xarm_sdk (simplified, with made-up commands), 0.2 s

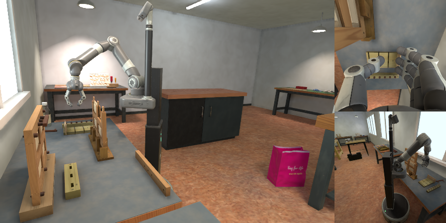R 476 239 270, 5 4 -100, 85 52 6, 27, tips 0 -27 176, 30 24 178, 0 24 178, -30 24 178. Base. Camera -308 1630 567, 6 -97 -22, -100 -7 5
arm.set_servo_cartesian([475.6, 238.6, 269.8, 176.6, -0.6, 121.6])
arm.set_gripper_position(153)
arm.move_thumb(0.0, -26.7, 175.8)
arm.move_index(30.3, 24.2, 177.9)
arm.move_middle(0.0, 24.0, 177.9)
arm.move_ring(-30.3, 24.4, 177.8)
base.move(0.0, 0.0, 0.0)

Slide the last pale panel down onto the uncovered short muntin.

arm.set_servo_cartesian([511.3, 217.3, 238.7, 176.1, -0.3, 121.6])
arm.set_gripper_position(155)
arm.move_thumb(0.0, -26.9, 175.8)
arm.move_index(30.3, 24.3, 177.9)
arm.move_middle(0.0, 23.9, 177.7)
arm.move_ring(-30.3, 24.5, 177.7)
